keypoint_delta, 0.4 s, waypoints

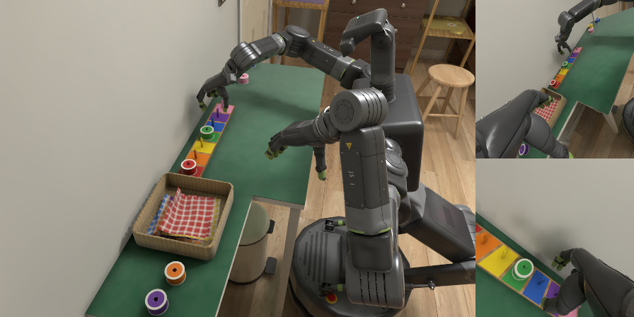R -88 679 1034, 0 100 0, -98 0 21, 62, tips 15 8 124, 24 85 125, 6 85 126, -10 40 66, -21 39 59. L 134 515 562, 0 100 0, 72 0 -70, 96, tips 15 12 123, 21 -106 124, 4 -106 125, -13 -107 122, -28 -104 102. Base. Camera 1598, 0 67 75, 100 1 0

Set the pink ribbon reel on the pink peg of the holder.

R548505661494499494506499505t500500500i500499500m500499500r500500500l500500500 B500500500
